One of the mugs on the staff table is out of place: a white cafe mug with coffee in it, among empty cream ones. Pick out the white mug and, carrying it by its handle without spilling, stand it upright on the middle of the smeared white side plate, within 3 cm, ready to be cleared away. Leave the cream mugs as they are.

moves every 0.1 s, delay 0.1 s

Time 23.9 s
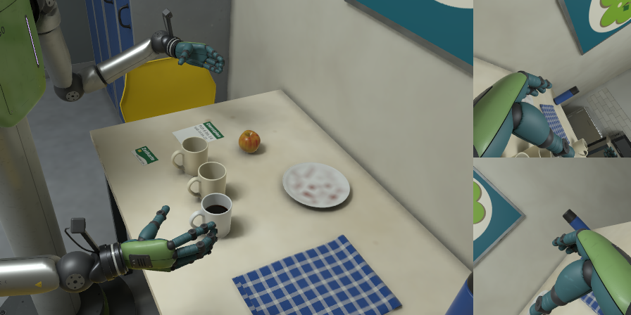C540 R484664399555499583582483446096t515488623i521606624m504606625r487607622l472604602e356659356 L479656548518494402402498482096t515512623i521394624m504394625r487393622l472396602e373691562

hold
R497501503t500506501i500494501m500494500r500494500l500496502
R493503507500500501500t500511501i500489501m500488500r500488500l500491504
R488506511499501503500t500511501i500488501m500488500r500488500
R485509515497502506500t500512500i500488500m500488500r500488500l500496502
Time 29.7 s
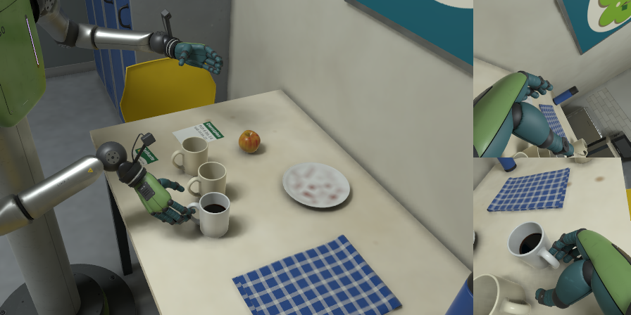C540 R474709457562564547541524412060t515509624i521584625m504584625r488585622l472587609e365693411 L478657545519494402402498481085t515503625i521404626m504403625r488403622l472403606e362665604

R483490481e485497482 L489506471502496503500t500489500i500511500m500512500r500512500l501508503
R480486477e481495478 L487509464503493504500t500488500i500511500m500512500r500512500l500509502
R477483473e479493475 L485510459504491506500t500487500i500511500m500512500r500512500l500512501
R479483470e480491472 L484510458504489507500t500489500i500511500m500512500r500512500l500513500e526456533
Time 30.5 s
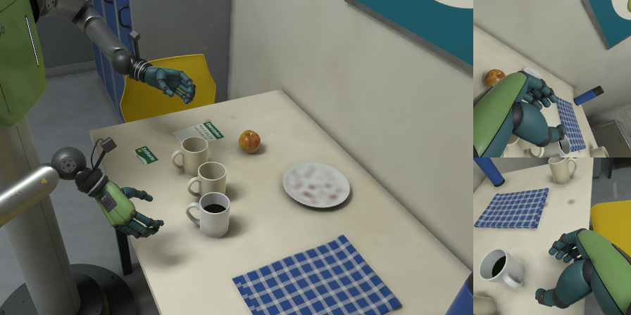C540 R457696432561564547541524412060t515509624i521584625m504584625r488585622l472587609e348685388 L465667513548513413414484451038t515481625i521428626m504428625r488427622l473426609e376654612

R489486458e483476463 L486520457507485510500t501489498i500507499m500503499
R492488461e485474465 L488520457506486510500t500498500i500501500m500501500
R494489462e485473468 L490521456506486511500i500498500
R495491467e487475474 L492522457506485510500
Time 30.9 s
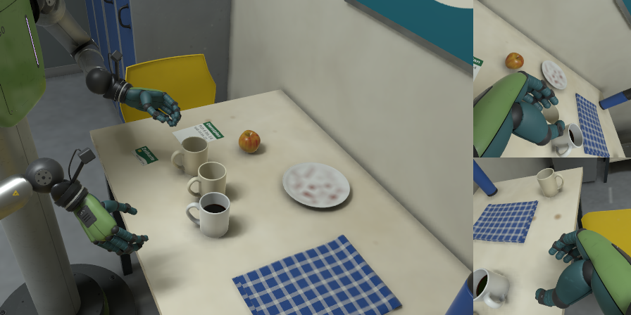C540 R452690414561564547542524412060t515509624i521584625m504584625r488585622l472587609e340673373 L460677494562530427430479432031t515476624i521430625m504429625r488428622l473426609e379680586

R497493474e490479480 L494523459506485510500m500499500
R498495481e493484486 L497525459506485510500
R499497486e495489491 L499526458505485510500
R499499492e497494495 L503528457505487509500
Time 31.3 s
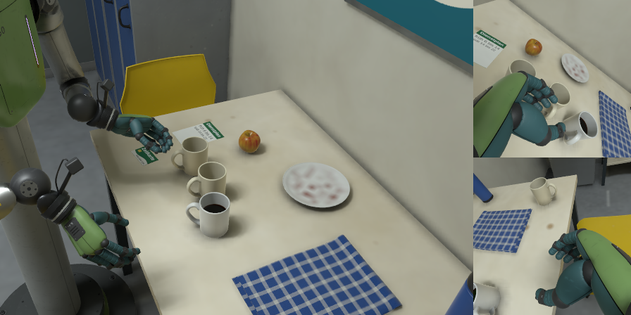C540 R451688405561564547542524412060t515509624i521584625m504584625r488585622l472587609e336666366 L457688477571545446451477416034t515477625i521429625m504428625r488428622l473426609e378693552

L507530459504489508500
L513530465503493505500
L516529470501497503500e519497474
L518524480500499501500e527495490
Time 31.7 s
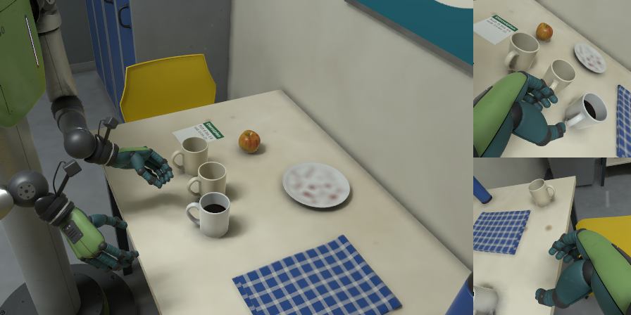C540 R450688405561564547541524412060t515509624i521584625m504584625r488585622l472587609e336665366 L462701461573553457462479410034t515477625i521429625m504428625r488428622l473426609e383694532

L519520486e528495496
L515514492e524495500
L512509496e516496501
L507505498
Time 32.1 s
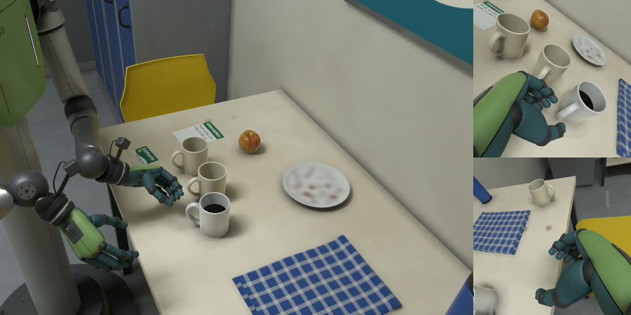C540 R451688405561564547541524412060t515509624i521584625m504584625r488585622l472587609e336666366 L469708457573553457463479410034t515477625i521429625m504428625r488428622l473426609e393691530

hold
hold
hold
L503504499e506498500
L508508497500499500500e512497499
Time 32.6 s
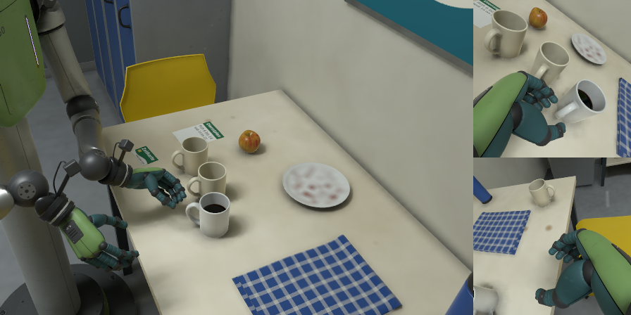C540 R451688405561564547541524412060t515509624i521584625m504584625r488585622l472587609e336666366 L469709456573553457463478410034t515477625i521429625m504428625r488428622l473426609e394691530

L513512496e517495497
L514514494500498500500e520493496
L515513495e522492496
L515512495e522491498
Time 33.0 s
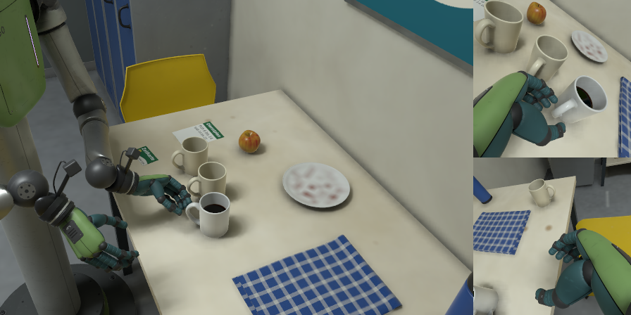C540 R451688405561564547541524412060t515509624i521584625m504584625r488585622l472587609e336666366 L475714454574553459465479409034t515477625i521429625m504428625r488428622l473426609e402688528

L513509497e517492499
L509506498e512495499
L504503499e506497500
hold
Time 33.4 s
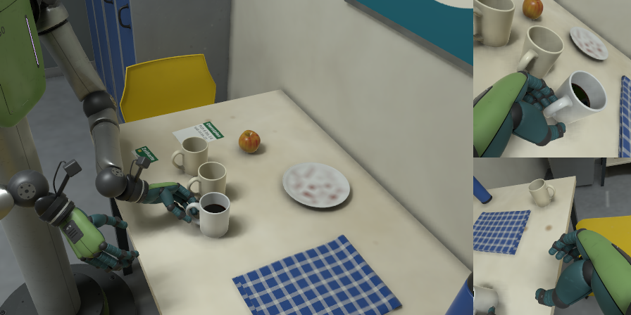C540 R451688405561564547541524412060t515509624i521584625m504584625r488585622l472587609e336666366 L480718453574553459465479409034t515477625i521429625m504428625r488428622l473426609e408686527

hold
Lt500497500i500503500m500503500r500503500l500503500
Lt500495500i500505500m500505500r500505500l500505500
Lt500495500i500505500m500505500r500505500l500505500
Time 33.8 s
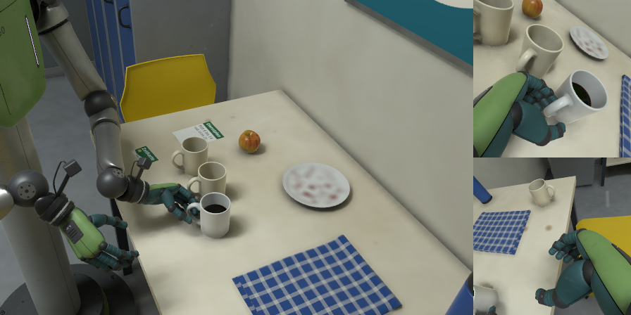C540 R451688405561564547541524412060t515509624i521584625m504584625r488585622l472587609e336666366 L480718453574553459465479409031t515476625i521431625m504430625r488430622l472428609e408686527

Lt500495500i500505500m500505500r500505500l500505500
Lt500495500i500505500m500500499r500505500l500505500
Lt500496500i500505500m500499500r500505500l500505500
Lt500496500i500505500r500505500l500505500
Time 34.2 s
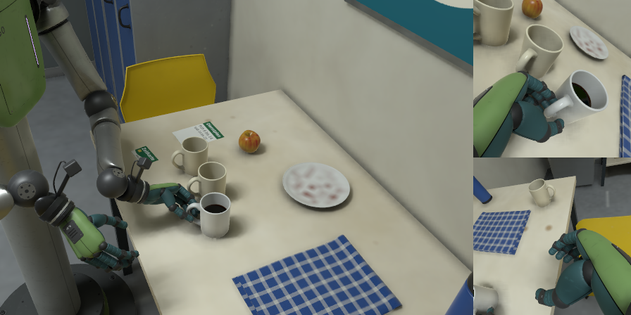C540 R451688405561564547541524412060t515509624i521584625m504584625r488585622l472587609e336665366 L480718453574553459465479409019t515469625i521437625m504433625r488437622l472434609e408686528

Lt500495500i500505500r500505500l500505500
Lt500495500i500505500r500505500l500505500
Lt500495500i500506500r500505500l500505500
Lt499495500i500506500r500505500l500505500
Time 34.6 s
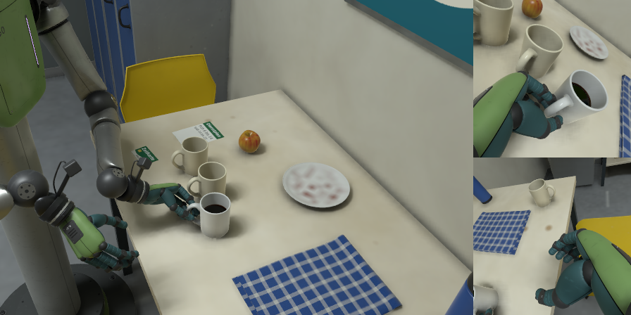C540 R451688405561564547541524412060t515509624i521584625m504584625r488585622l472587609e336665366 L480718453574553459465479409011t516464625i521443626m504432626r488443622l472441609e408686527

Lt499495500i500505500r500505500l500505500
Lt500495500l500504500
Lt501492497i500505498m500503499r500499500l500499500
Lt502481491i499512494m500506498
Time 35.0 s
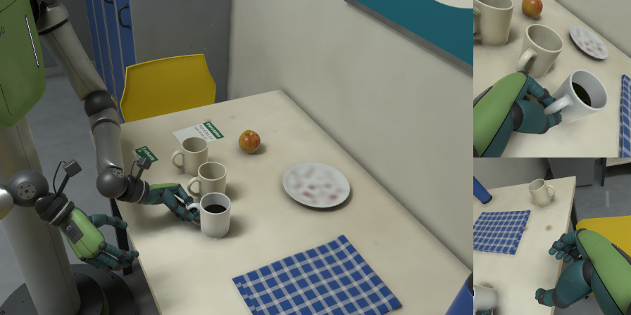C540 R451688405561564547541524412060t515509624i521584625m504584625r488585622l472587609e336665366 L480718453574553459465479409006t515460625i521447626m504432626r488448622l472446609e408686527

L500500500t504471484i498517491m500510496
Lt504474487i498515493m500509497
Li497516492m500510497
Lt506479489m500511496r500501499
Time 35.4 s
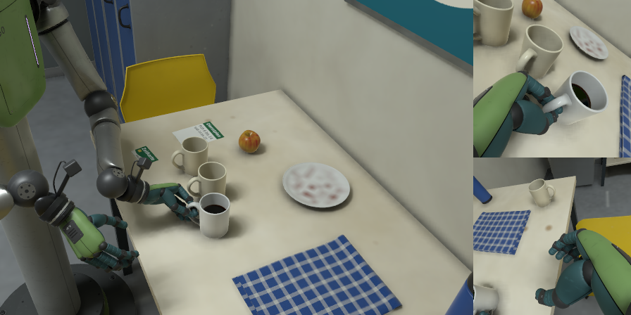C540 R451688405561564547541524412060t515509624i521584625m504584625r488585622l472587609e336665366 L480718453574553459465479409000t514452621i525453624m504434625r488446622l472444609e408686527

Lt505486493i495509495m500508497
Lt506489495i497508496
L500499500t508484493i497511495m500509497
L500494500500500498500t509481491i498513494
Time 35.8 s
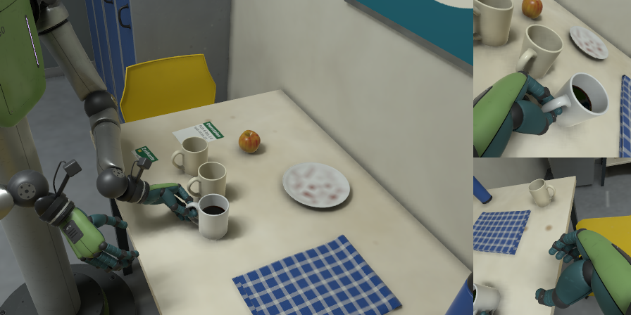C540 R451688405561564547541524412060t515509624i521584625m504584625r488585622l472587609e336665366 L480718453574553459465479409000t512452621i521452624m504434624r487447621l472444609e408686527

L500488500500500495500t510480490i499515493m500510497
L500484500499500494500t512479489m500507497r501502500
L499485500499500494500i500516492
L499489500t509480490i497517492
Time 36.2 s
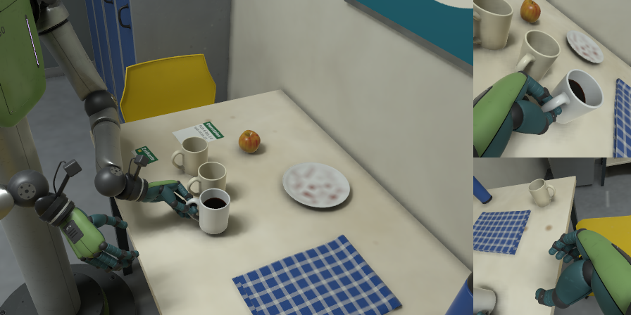C540 R451688405561564547541524412060t515509624i521584625m504584625r488585622l472587609e336665366 L480713453577549459464480409000t513451621i522451624m504438624r487448621l472444609e408686528

L499495500500500498500t509480490r501500500
L500498500t510480490
Li497518491l501501500
Lt510480490
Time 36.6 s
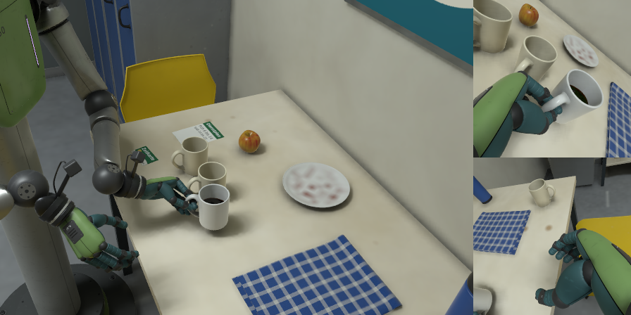C540 R451688405561564547541524412060t515509624i521584625m504584625r488585622l472587609e336665366 L480711453578547459463481409000t513452621i522451625m504438623r487448621l472444609e408686528

hold
L500499500501500498500
hold
L500499500500500499500t511481490r501501500
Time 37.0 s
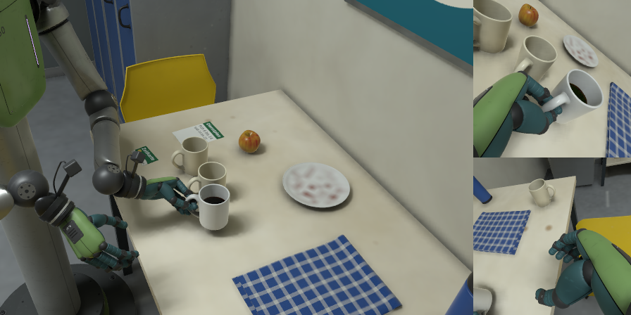C540 R451688405561564547541524412060t515509624i521584625m504584625r488585622l472587609e336665366 L480712453578547459463482409000t513451621i522451625m504438623r487448621l473445609e408686528

Li497519490
hold
hold
hold
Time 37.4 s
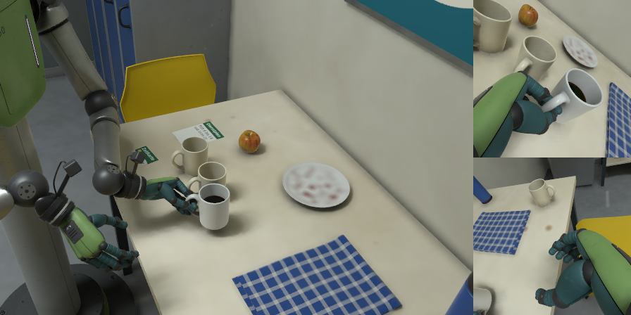C540 R451688405561564547541524412060t515509624i521584625m504584625r488585622l472587609e336665366 L480712453578547459463481409000t513451621i522451624m504438623r487449621l473445609e408686528

L500498500t512481491
L502495501r501501499
L504490503
L507486506
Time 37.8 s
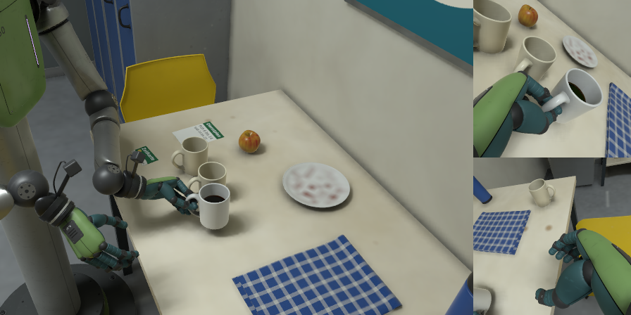C540 R451688405561564547541524412060t515509624i521584625m504584625r488585622l472587609e336665366 L480710453578547459463481409000t513452621i522451624m504438623r487449620l473445609e408685529

L511482508e511495507
L516478510t513481490
L520475512
L524474515
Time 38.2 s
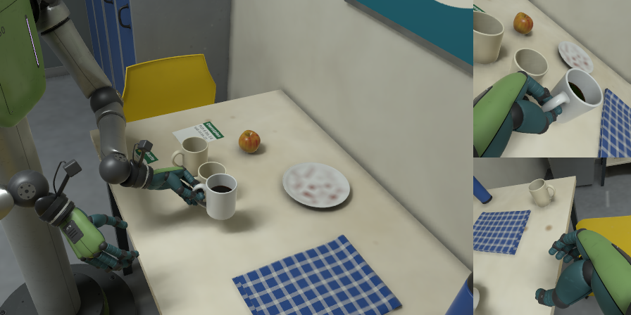C540 R451688405561564547541524412060t515509624i521584625m504584625r488585622l472587609e336665366 L486702457578547459463481409000t513451621i522451624m504438623r487448620l473445609e413683532

L530473519t513482491i497519490
L534474522e520488513
L537476524499500500500e521486514
L540480524e520486513
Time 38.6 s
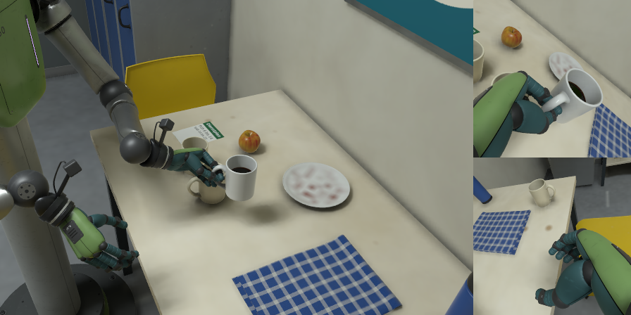C540 R451688405561564547541524412060t515509624i521584625m504584625r488585622l472587609e336665366 L501691465578547459463481409000t513451621i522451624m504438623r487449620l473445609e422678537

L541484525r501502499e518486512
L540489525e516487511
L541492527e515486511
L542497526e515486509
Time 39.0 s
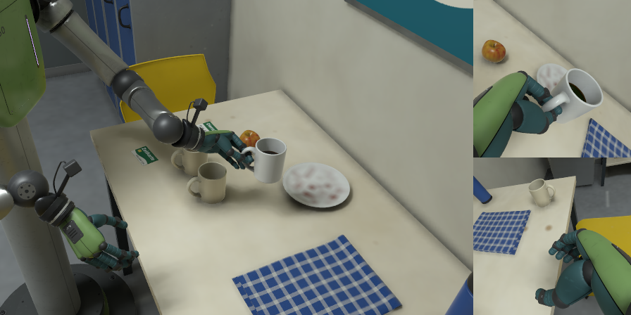C540 R451688405561564547541524412060t515509624i521584625m504584625r488585622l472587609e336665366 L519686475578547458464480409000t513452621i522451624m504438623r487449620l473445609e429672542

L542502526500500500500i497520489
L541508526
L539514525
L535521522
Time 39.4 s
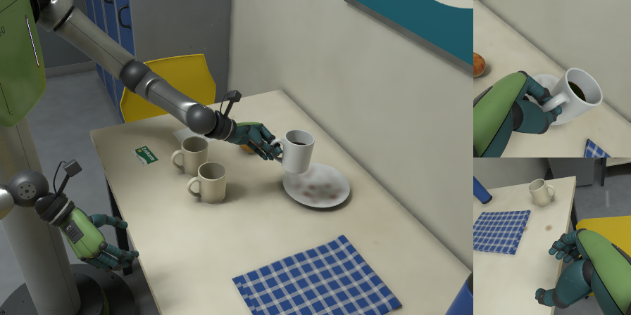C540 R451688405561564547541524412060t515509624i521584625m504584625r488585622l472587609e336666366 L538688486577548458464479409000t513452621i521451624m504438623r487449620l473445609e435667543

L531527519
L523531514500500500500e503498484
L515534510e500500481
L507532505
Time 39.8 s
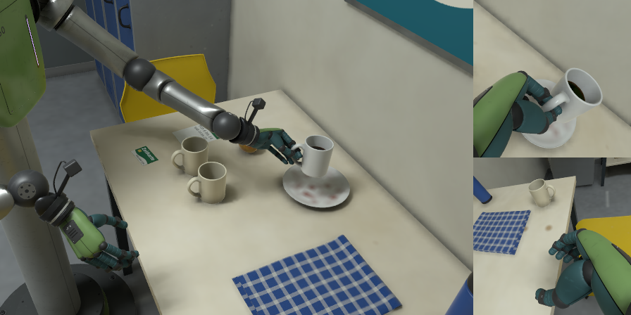C540 R451688405561564547541524412060t515509624i521584625m504584625r488585622l472587609e336666366 L551700493577548458464479409000t513452621i521451624m504438623r487449620l473445609e436665537

L504528502
L502522500
L500516499
L499512500
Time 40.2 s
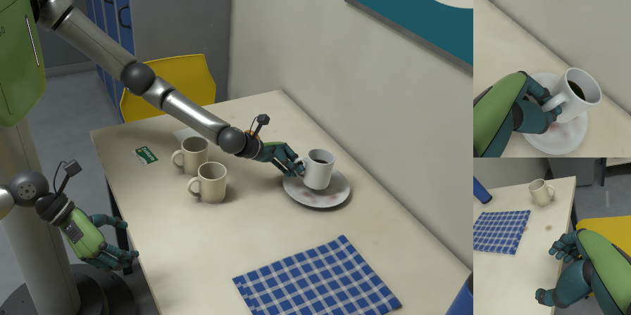C540 R451688405561564547541524412060t515509624i521584625m504584625r488585622l472587609e336666366 L554712494577548458464479409000t513452621i521451624m504438623r487449620l473445609e437664532

L499509500
L499506500
L499505500
hold
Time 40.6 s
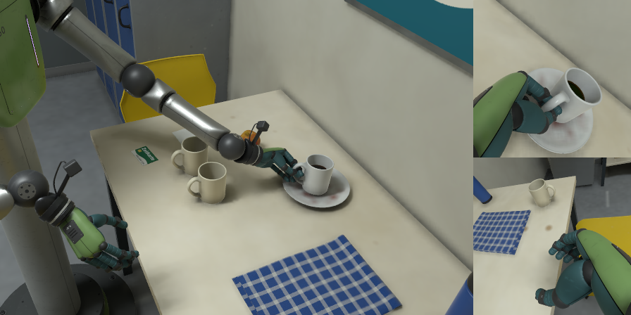C540 R451688405561564547541524412060t515509624i521584625m504584625r488585622l472587609e336666366 L553716494577548458464479409000t513452621i521452624m504438623r487449620l473445609e437664530

L500501500
hold
hold
L500501500500500501500t512483492i498516492r501503499
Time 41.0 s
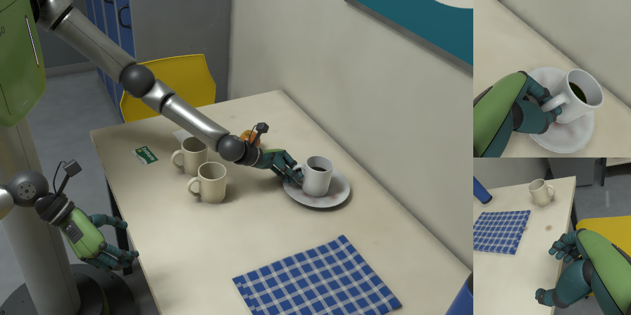C540 R451688405561564547541524412060t515509624i521584625m504584625r488585622l472587609e336665366 L553716494577548458464479409000t513451621i521452624m504438623r487449620l473445609e437664529

Lt511488495i498510496m500502500r501503498
Lt508510504i501486504m500490503r502508492l501503498
Lt504535506i502463504m500478504r503516473l507515485
Lt500549504i503450500m501465501r502510460l508519467
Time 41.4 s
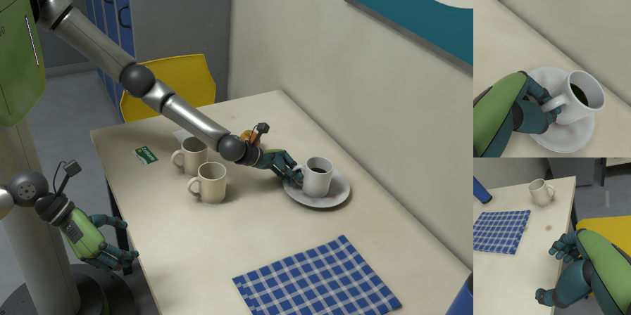C540 R451688405561564547541524412060t515509624i521584625m504584625r488585622l472587609e336665366 L553716494577548458464479409001t514456623i521446626m504433625r489455613l474448607e437664529

Lt500543500i502461499m502472500r501500460l504511460
Lt500526497i501479496m502481499r500496479l499500469
Lt501515496i501490497m501489499l499498487
Lr500500498l500499497
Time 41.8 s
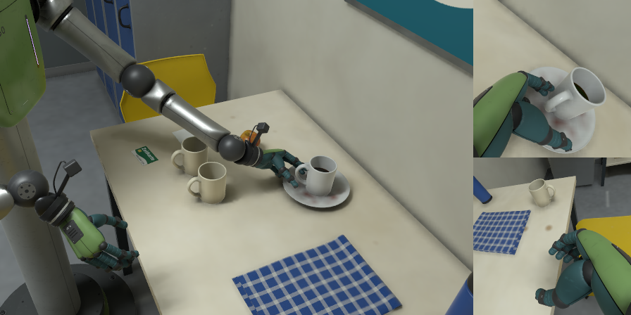C540 R451688405561564547541524412060t515509624i521584625m504584625r488585622l472587609e336665366 L553717494577548458464479409093t515506625i523399626m506398626r490460570l479462563e437664529

L500500500r500500498l500500498
L499499500i500499500r500500498l500500498
L494495500t500501500r500500498
L488489500l500499499
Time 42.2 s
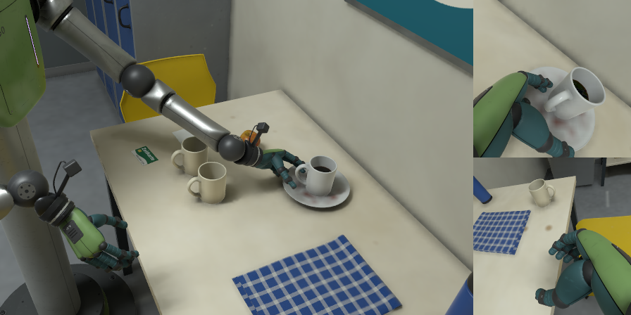C540 R451688405561564547541524412060t515509624i521584625m504584625r488585622l472587609e336665366 L553716494577548458464479409096t515512623i524394624m506394625r490461568l479462561e436665531

L483483500r500499499
L480479500e488513525
L477474500499500499500e488511525
L475472499e488510522
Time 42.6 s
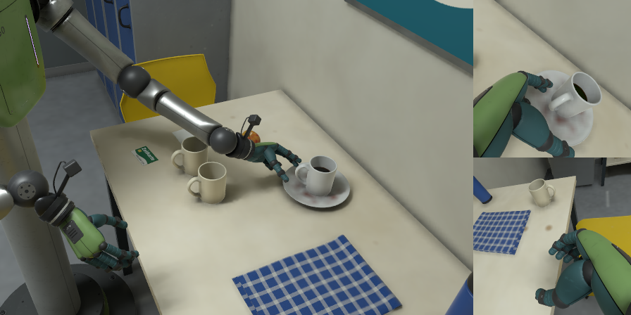C540 R451688405561564547541524412060t515509624i521584625m504584625r488585622l472587609e336665366 L545708494577548458464479409096t515512623i524394624m506394625r490460566l479461560e431671541

L477472499
L481476499500500500500
L486481499
L490487499
